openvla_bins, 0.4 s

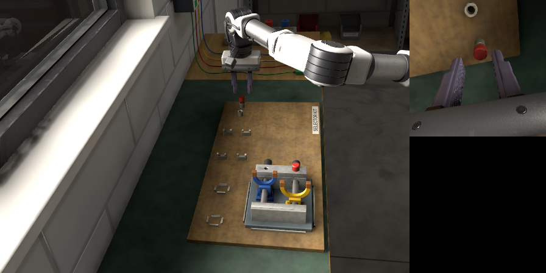R 118 -148 1427, 9 81 57, -98 -3 20, 33. Camera 782, -9 -82 -57

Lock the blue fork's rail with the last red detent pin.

127 139 136 128 128 128 78
